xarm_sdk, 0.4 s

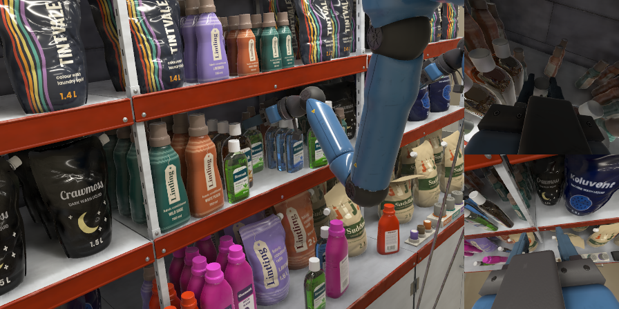R 547 -209 569, 72 35 -60, 44 -90 0, 57. L 608 346 526, 72 60 -34, 64 -77 -1, 30. Base. Camera -627 782 810, 92 -27 -28, -31 -95 -8
right.set_servo_cartesian([546.8, -209.4, 568.6, 179.8, -52.9, 26.5])
right.set_gripper_position(512)
left.set_servo_cartesian([608.4, 345.8, 526.1, -179.1, -70.1, 38.8])
left.set_gripper_position(271)
base.move(0.0, 0.0, 0.0)

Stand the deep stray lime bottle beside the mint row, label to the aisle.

right.set_servo_cartesian([545.9, -209.4, 569.0, 179.8, -53.0, 26.5])
left.set_servo_cartesian([609.4, 346.7, 514.8, -179.4, -70.0, 40.3])
left.set_gripper_position(506)
base.move(0.1, -0.1, 0.0)
